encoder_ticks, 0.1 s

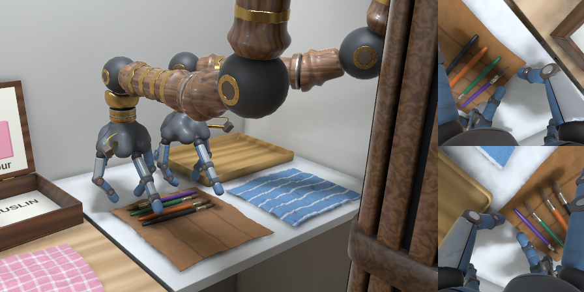R joints -19 12 -14 75 3 -87 -57, 557 25 42, 0 0 -100, 3 100 0, 39, tips 0 -29 179, 144 0 160, 0 30 179, -144 0 160. L joints -61 7 62 85 -6 -88 -92, 562 194 42, 0 -1 -100, 3 100 -1, 40, tips 0 30 179, 146 0 157, 0 -30 179, -146 0 157. Torso joints 623. Camera -353 691 516, 72 -62 -32, -64 -77 3
1837,2189,1893,2896,2081,1063,1401,39,0,-29,179,144,0,160,0,30,179,-144,0,160,1352,2127,2756,3017,1982,1042,996,40,0,30,179,146,0,157,0,-30,179,-146,0,157,623

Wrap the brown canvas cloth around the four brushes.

1836,2190,1891,2869,2080,1094,1399,40,0,-29,178,147,0,157,0,29,178,-147,0,156,1355,2125,2752,2994,1982,1072,1007,40,0,29,179,146,0,157,0,-30,178,-146,0,158,623
